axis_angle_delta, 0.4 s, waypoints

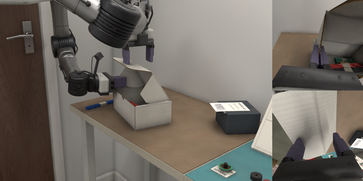R 386 31 221, 1 0 -100, 87 50 1, 76. L 317 119 110, 88 48 -7, 48 -88 -1, 2. Base. Camera 497 -1054 480, -10 94 -32, 99 11 0

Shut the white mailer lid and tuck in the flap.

right position: -0.1 -0.1 -3.3; rotation: -0.61 0.61 0.50 0.2; gripper: 7.6
left position: 0.0 0.0 0.0; rotation: -0.88 0.46 0.13 0.4; gripper: 0.0
base: 0.0 0.0 0.0
